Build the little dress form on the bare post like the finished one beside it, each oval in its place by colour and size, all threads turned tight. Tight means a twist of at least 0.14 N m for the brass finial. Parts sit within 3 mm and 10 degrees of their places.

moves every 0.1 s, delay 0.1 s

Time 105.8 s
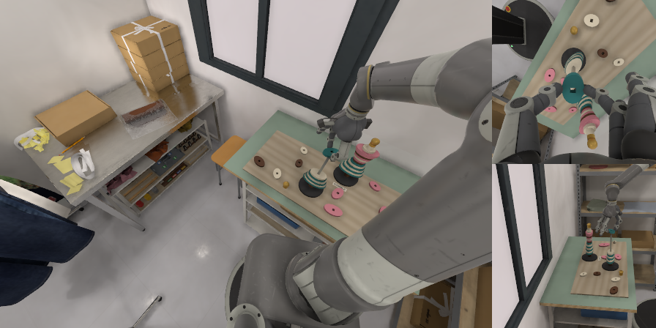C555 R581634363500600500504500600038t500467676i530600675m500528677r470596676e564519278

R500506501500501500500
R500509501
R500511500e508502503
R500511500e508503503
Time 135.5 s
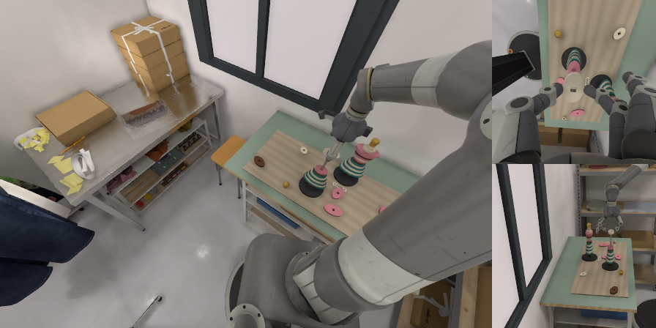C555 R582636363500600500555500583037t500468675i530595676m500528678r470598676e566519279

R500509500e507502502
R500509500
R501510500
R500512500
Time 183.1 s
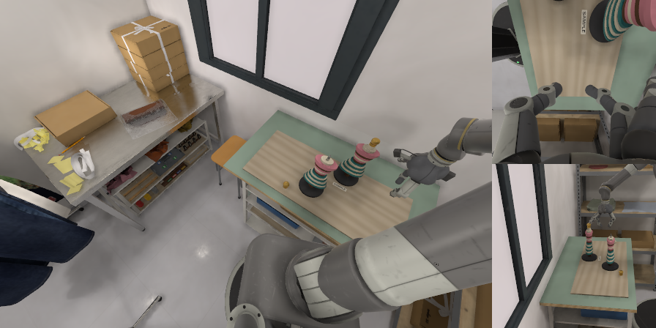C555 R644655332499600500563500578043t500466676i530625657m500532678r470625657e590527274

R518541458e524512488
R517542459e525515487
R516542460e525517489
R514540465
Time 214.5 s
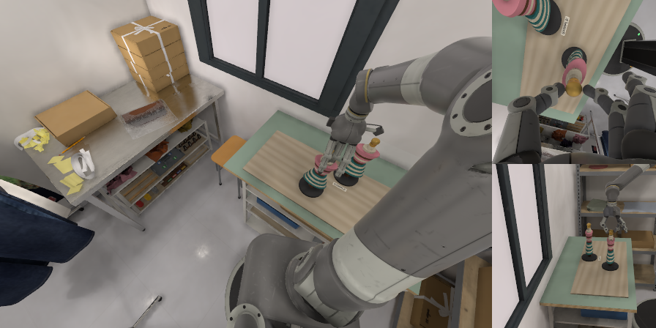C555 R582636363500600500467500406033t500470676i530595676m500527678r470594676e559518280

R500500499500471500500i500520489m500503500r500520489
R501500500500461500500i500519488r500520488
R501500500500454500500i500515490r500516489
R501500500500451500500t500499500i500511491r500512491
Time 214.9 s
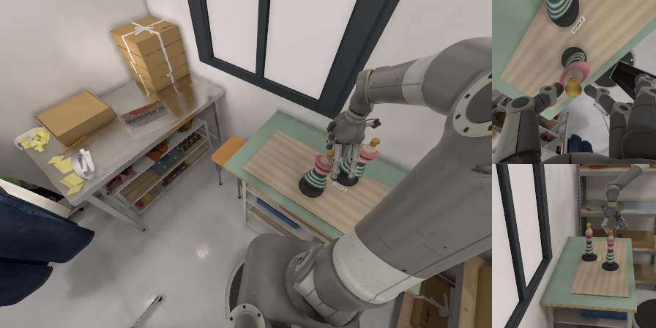C555 R582636363500600500514500401039t500468676i530614666m500530678r470614665e559518280

R500500500500451500500i500508493
R500499501500451500500i500505496r500504496
R501500501500452500500
R500500500500452500500i500501499r500502498e507501499
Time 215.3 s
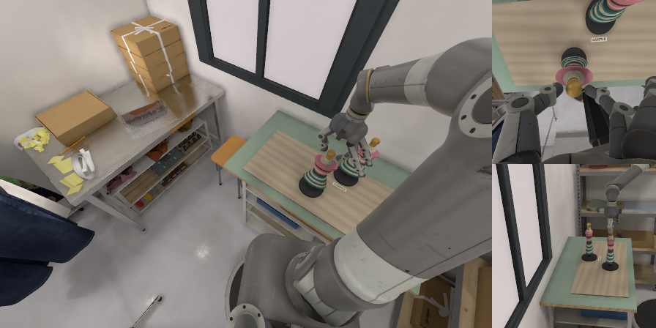C555 R582636363500600500579500438039t500467676i530624657m500530678r470623659e561518279

R500500500500451500500r500505496
R501500500500451500500
R500500501500451500500r500502498
R499500501500451500500i500503497
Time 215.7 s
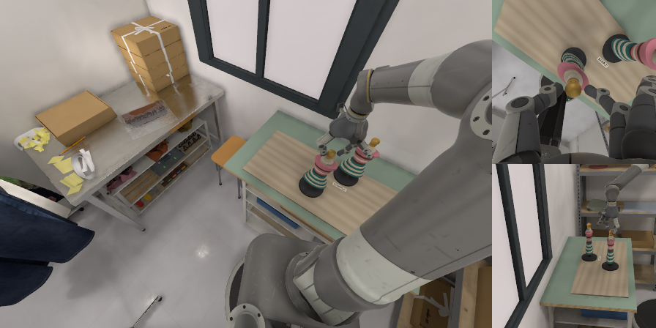C555 R582636363500600500600500509039t500467676i530620661m500530678r470625657e563519279

R500500500500451500500i500503497e508502498
R500499500500451500500i500503497
R500499501500452500500i500503497
R499500501500451500500i500503497
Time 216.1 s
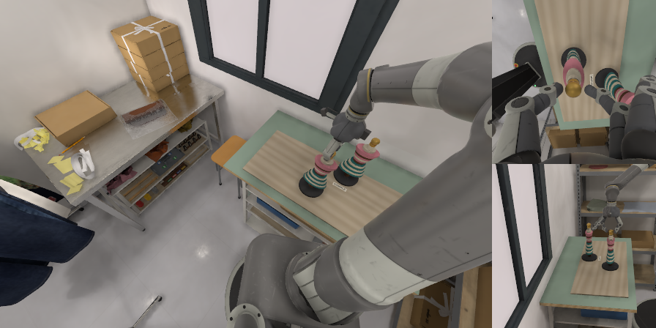C555 R582636364500600500558500581039t500467676i530618663m500530678r470624657e566519278

R499501500500451500500i500503497
R500500500500450500500e510502497
R500500500500449500500
R500500500500449500500
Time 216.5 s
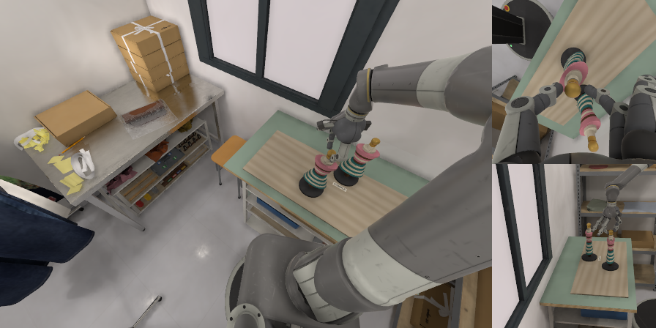C555 R582636364500600500494500600039t500467676i530616664m500530678r470624657e569520277

R499500500500449500500
R499500499500449500500e514504496
R500500499500449500500i500506495
R501500499500449500500
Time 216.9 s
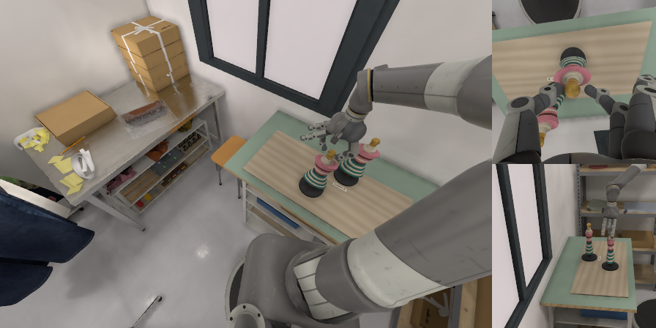C555 R582636363500600500424500565039t500467676i530616665m500530678r470624657e574521276

R499500500500449500500t500506500i500509492m500494500
R499500499500448500500m500490500e519507497
R500500499500449500500m500495500
R500500500500457500500t500500499m500495500
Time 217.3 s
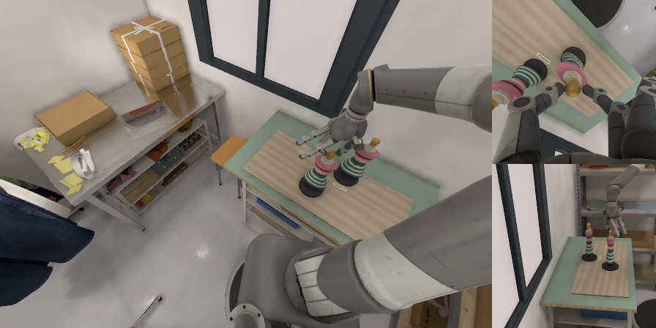C555 R582636363500600500400500491030t500471676i530620661m500524678r470624657e581524274

R499500500500469499500t500503499i500504496m500497499
R499500500500485499500t500506498i500501499m500492497r500495504
R500500500500501500500t500509498i500497503m500489496r500493506
R500500500500518501500i500494505r500493506
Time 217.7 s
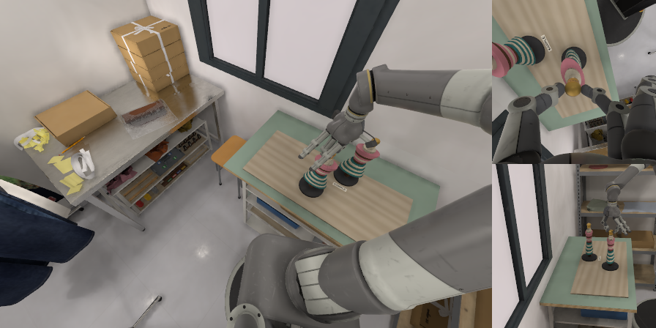C555 R582636363500600500411500455028t500471676i530619662m500522678r470622659e586526273

R500500500500532500500t500509498i500493506r500492506
R500500500500543500500t500508498i500493505r500492506e486494504
R500500500500550500500i500494504m500489497r500492506
R500500500500554500500i500494504r500492505
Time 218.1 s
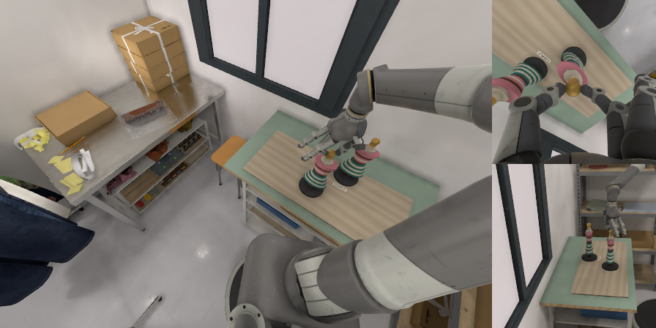C555 R582636363500600500400500507027t500472676i530611668m500522678r470613666e582524274

R499500500500554500500i500494504r500492505
R499500500500552501500i500494503m500489496r500493504
R500500500500551501500i500497502r500493504e490498503
R500500500500551500500i500497501r500494503
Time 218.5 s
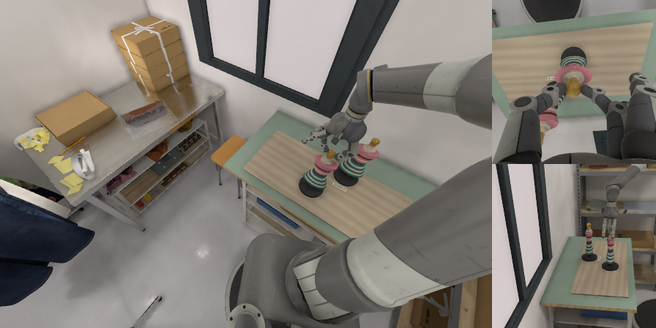C555 R582636363500600500437500578027t500472676i530604672m500522678r470604672e574521276

R499500500500551500500i500496502r500495502
R499500500500551500500i500497501r500496502
R499500500500551500500i500496502r500496502
R499500500501551500500e494499501
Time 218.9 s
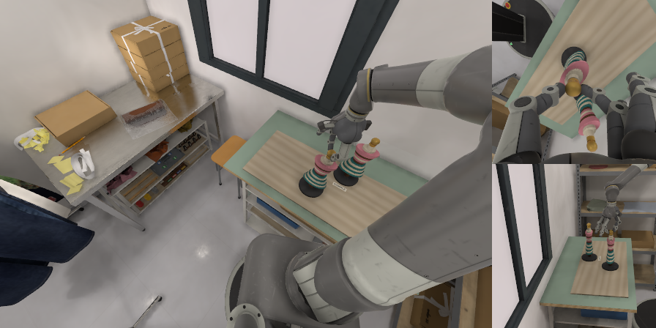C555 R582636363500600499511500599027t500472676i530600674m500522678r470598675e569520278

R499500500501551500500i500496502
R499500500500550500500
R499500501500549500500
R499500501501549500500
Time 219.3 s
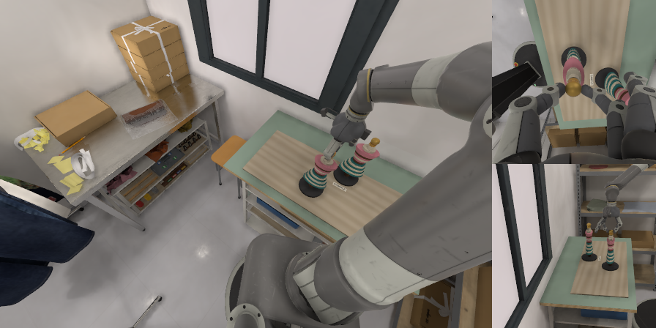C555 R583636363500600499578500562027t500473676i530597676m500523678r470595676e566519278

R499500501501549500500
R499500501500548500500
R499500501500548500500
R499500501500549500500
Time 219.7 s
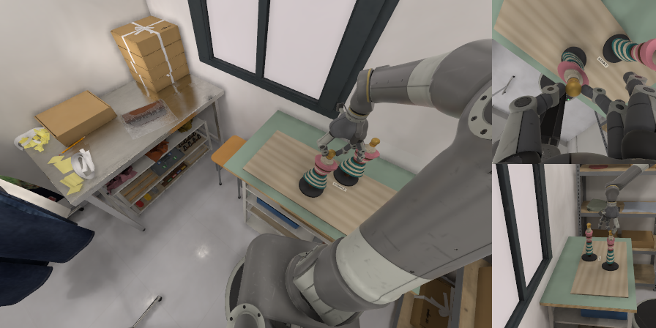C555 R582636363500600500598500482027t500473676i530596676m500523678r470595676e562519279

R500500501500549500500
R500500501500549500500e499500500
R500500501500548499500
R500500501500548499500
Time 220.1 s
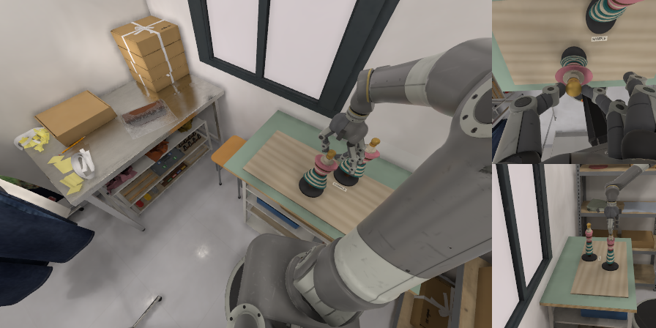C555 R582636363500600500566500425027t500473676i530596676m500523678r470595676e561519279

R500500501500549500500
R500500500500549500500
R500500500500544500500
R500500500500537500500i500499500r500499500
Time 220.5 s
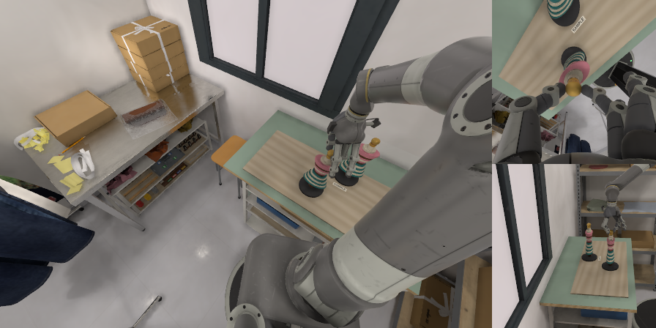C555 R582636363500600500498500400027t500473676i530596676m500523678r470595676e559518280

R500500500500525500500t500503499m500494498
R500500500500512499500t500499500i500501500m500501500r500501500
Rt500498500i500501500m500502500r500501500
R500500500500500500500t500497500m500503500
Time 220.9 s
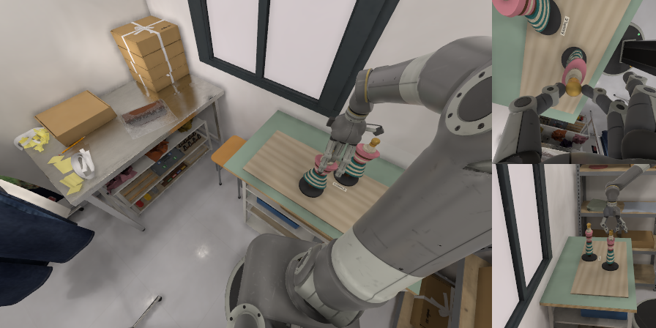C555 R582636363500600500467500406029t500472676i530597676m500524678r470596676e558518280

Rt500497500m500503500
Rm500502500
Rt500500499i500512493r500513493
R500500500500491500500t500498500i500520488m500503500r500517490
R501500500500478500500i500520487r500516490
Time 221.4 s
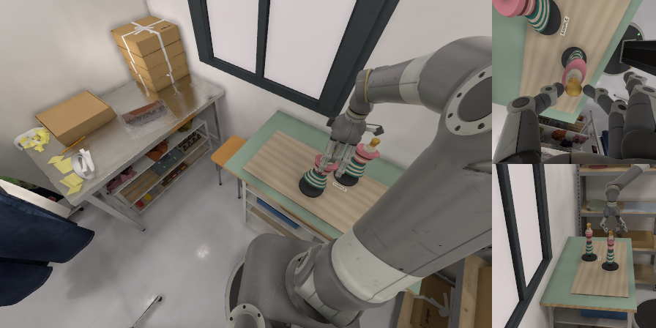C555 R582636363500600500467500406035t500469676i530599675m500527678r470598675e558518280

R501500500500465500500i500514490m500503500r500515490
R500500500500456500500i500510492r500513490e506500498
R500499500500453500500i500507494r500510492
R501499500500452500500
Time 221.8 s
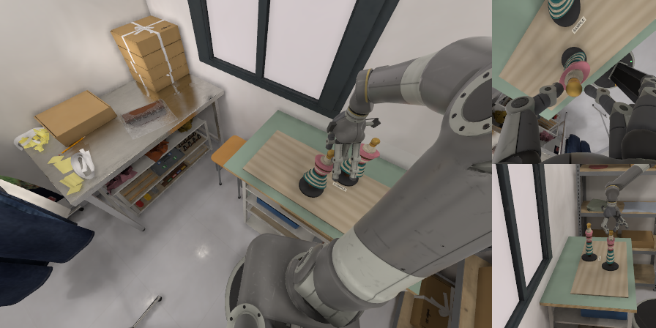C555 R582636363500600500516500401039t500468676i530620661m500530678r470619662e560518280

R500500500500451500500
R500500500500451500500i500503497
R501500500500451500500r500501499
R501500500500451500500
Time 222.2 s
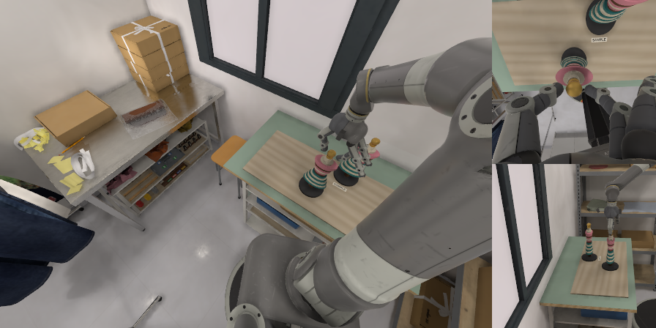C555 R582636363500600500579500439039t500468676i530622660m500531678r470624658e561518279

R500500501500451500500e508501498
R499500501500451500500
R501500500500451500500
R500499500500451500500
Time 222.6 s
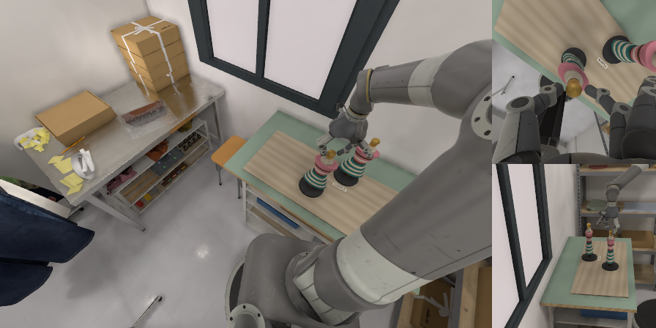C555 R582636363500600500599500511039t500468676i530622660m500531678r470624657e564519279

R499499501500451500500
R499500501500451500500
R500501500500452500500e510502498
R500500500500451500500
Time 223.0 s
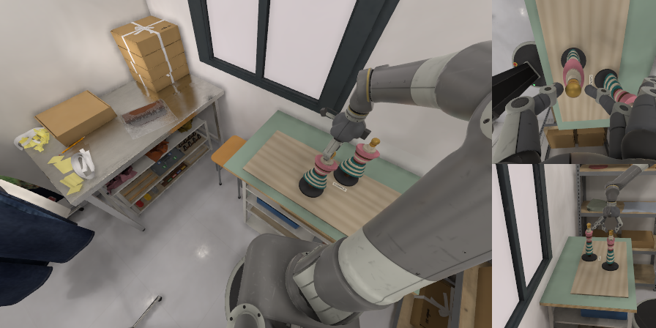C555 R582636364500600500564500577039t500468676i530622660m500531678r470624657e565519278

R500500500500450500500
R499500500500450500500
R499500500500449500500
R500500500500449500500e512503497
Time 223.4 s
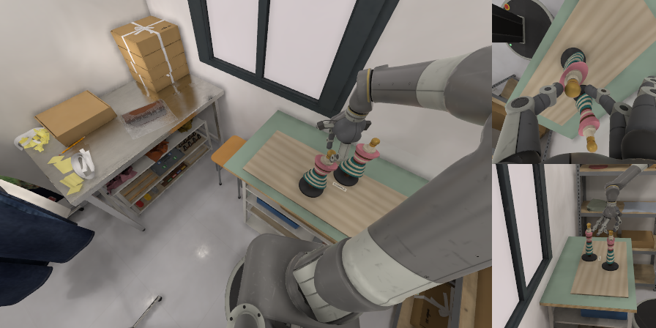C555 R582636364500600500492500600039t500468676i530622660m500531678r470624657e569520277

R500500499500449500500
R500500499500449500500
R499500499500449499500e515504497
R500500500500449499500t500503500i500503497m500497500
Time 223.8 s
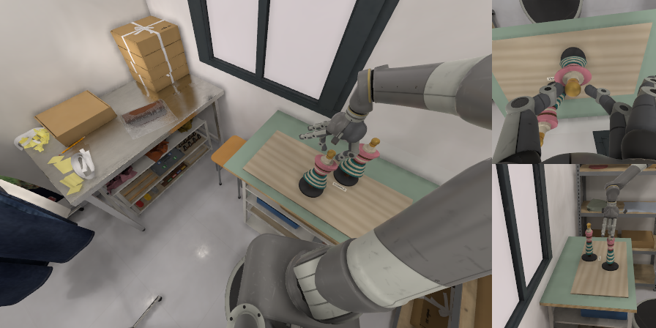C555 R582636363500600500417500556039t500468676i530622660m500531678r470624657e576522275

R501500500500448500500t500511500m500489500
R500500499499447500500t500505499i500502498m500493498r500499501
R500500499499454500500t500512496i500499500m500482494r500494505
R499500500500464500500t500519492i500496503m500473488r500493506
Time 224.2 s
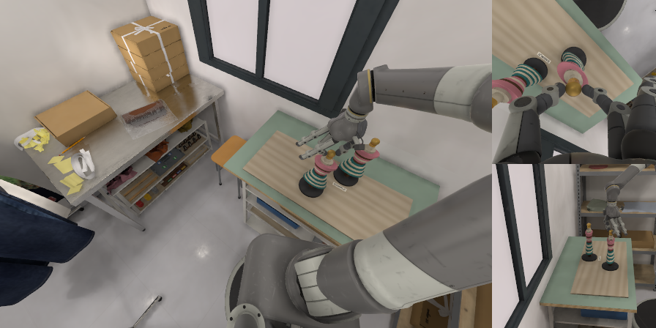C555 R582636363500600500402500480028t500472676i530621660m500524678r470624657e584525274

R499500500500478500500t500523491i500494505m500469486r500492506
Rt500524491i500495504m500468486r500492506
Ri500496503r500492506
Ri500496503r500492505
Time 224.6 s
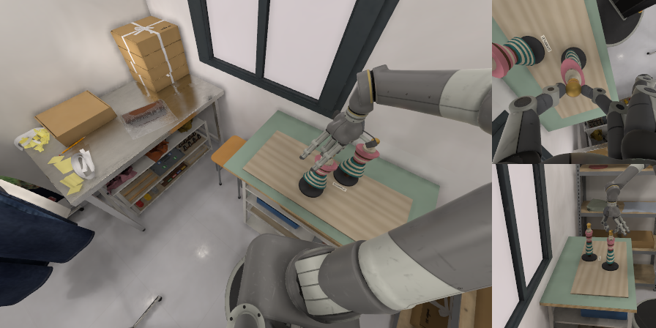C555 R582636363500600500411500454025t500474675i530613667m500522677r470616664e586526273

Rr500492505
R499499500500512500500r500492505
R499500500500526500500i500498501r500492505
R499500501500539500500r500492505e487495502
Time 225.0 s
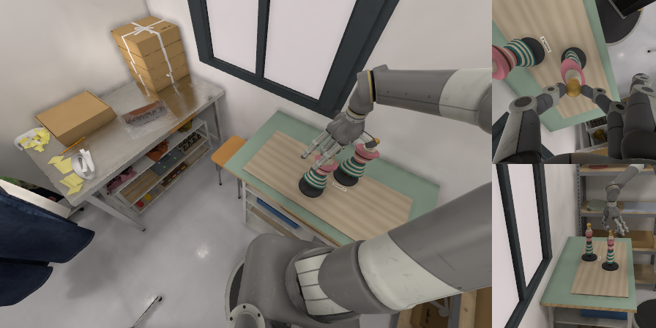C555 R582636363500600500406500466025t500474675i530609670m500522677r470605671e583524274

R499500501500548500500
R499500501500552500500i500497502r500496502
R499500501500553500500
R499501501500552500500e487496503
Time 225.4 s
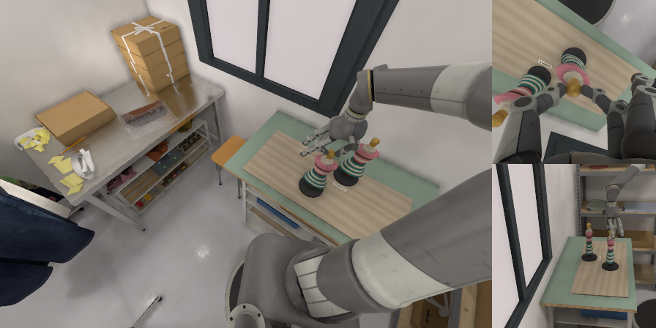C555 R582636363500600500404500528025t500474675i530607671m500522677r470598675e578522275

R500501501500551500500
R500501501500550500500i500500499r500499500
R499501501500550500500
R500501501500550500500i500499500r500498500
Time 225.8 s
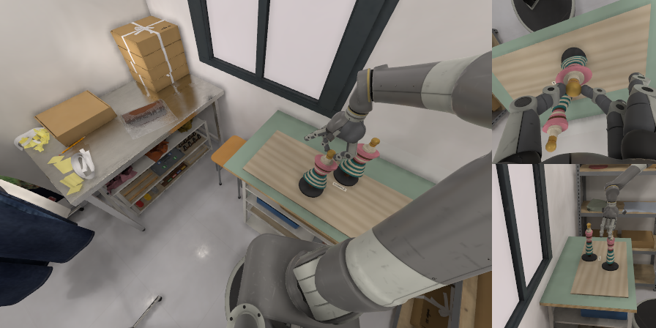C555 R582636363500600500453500588025t500474675i530604673m500522677r470597676e572521277

R500501501500550500500i500495503e493498502
R500502501500550500500i500493504
R500502501500550500500
R500502501500550500500i500498501
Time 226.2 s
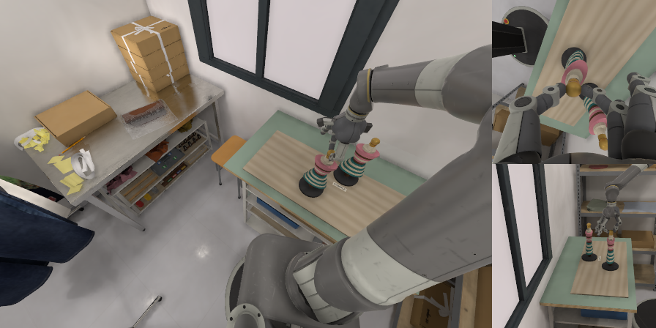C555 R582636363500600500529501596025t500474675i530600674m500522677r470595676e568520278

R500502500500550500500
R500502500500550499500
R500502500500550499500e497500501
R500503500500550500500
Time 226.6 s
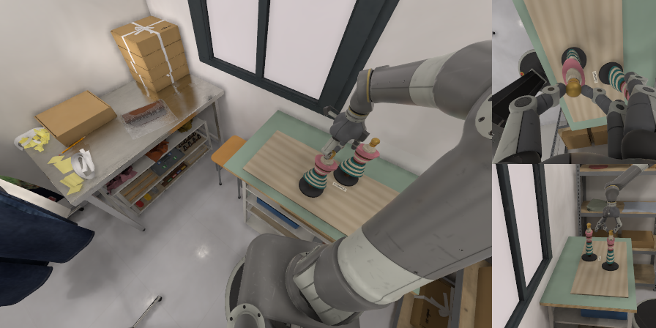C555 R582636363500600500588500548025t500474675i530598675m500522677r470595676e564519279

R500503500500549500500
R500503500500548500500
R500503500500547500500
R500503500500543500500
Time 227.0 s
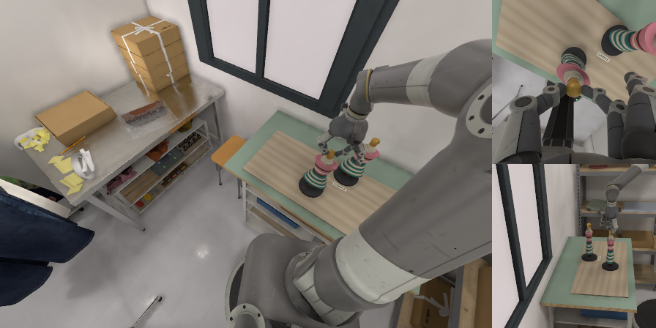C555 R582636363500600500597500474025t500474675i530598675m500522677r470595676e562519280

R500503500500537500500
R500503500500531500500
R500503500500527500500
R500503500500523500500
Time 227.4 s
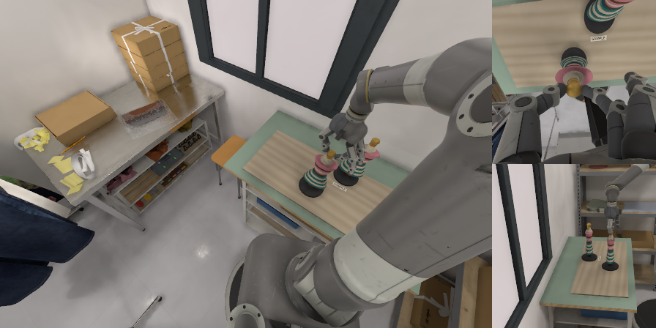C555 R582636363500600500566500425025t500474675i530598675m500522677r470595676e560519280

R500503500500519500500
R500503500499515500500
R500503500499512500500
R500503500500511500500
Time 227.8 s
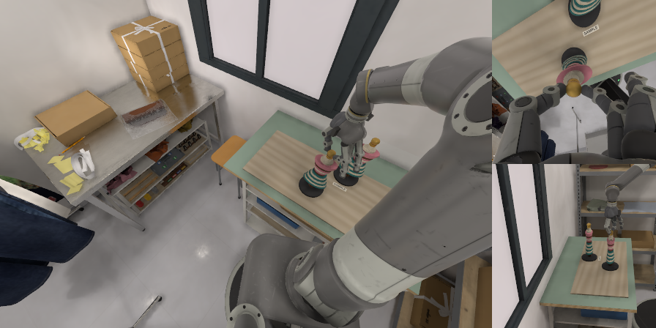C555 R582636363500600500541500409025t500475675i530598675m500522677r470595676e560518280

R500503500500509500500
hold
hold
Rt500516494i500499500m500477491
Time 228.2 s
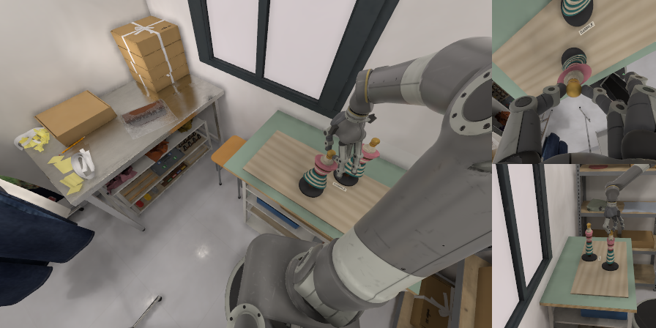C555 R582636363500600500531500405024t500475675i530598675m500523677r470595676e559518280

R499502499t500505499i500499500m500493498
Rt500499500i500501500m500501500
Rt500498500i500501500m500502500
Rt500496500m500502500
Rt500495500i500501499m500503500r500502499
Rt500493500i500513492m500507500r500514493
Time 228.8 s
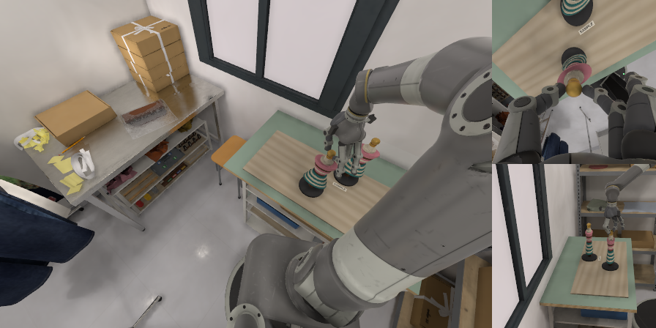C555 R582637363500600500530500405031t500471675i530598675m500526677r470595676e559518280

Ri500520487r500517491
Ri500520487r500520488
Rt500496500i500514490m500504500r500517488
R500494500t500492500i500508493m500509501r500512491
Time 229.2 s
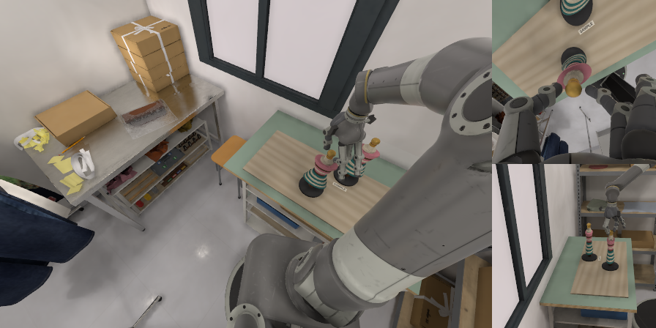C555 R582637363500600500530500405043t500466676i530616664m500532677r470611667e559518280

R500486500r500507494
R498474496t500494500i500504497r500504497
R496465490m500502500
R492467479r500501499
